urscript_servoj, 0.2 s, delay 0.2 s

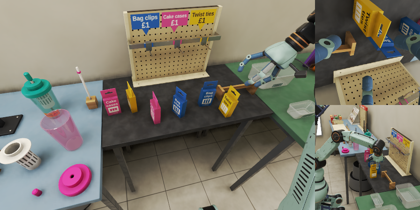R joints 46 24 65 36 96 -119, 462 -263 172, 16 47 -87, 27 82 50, 82, tips 0 -49 146, 42 24 146, -43 25 146. Torso joints 72. Base. Camera 85 191 517, 67 -16 -72, -24 -97 0
servoj([0.7984, 0.4202, 1.1285, 0.6285, 1.6787, -2.0687])
rq_move(108)
set_thumb([0.000, -0.049, 0.146])
set_index([0.042, 0.024, 0.146])
set_middle([-0.043, 0.025, 0.146])
set_torso([0.072])
set_base([0.000, 0.000, 0.0000])

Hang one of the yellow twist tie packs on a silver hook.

servoj([0.7551, 0.4987, 1.0718, 0.5491, 1.7547, -2.2942])
set_index([0.042, 0.025, 0.146])
set_middle([-0.043, 0.024, 0.146])
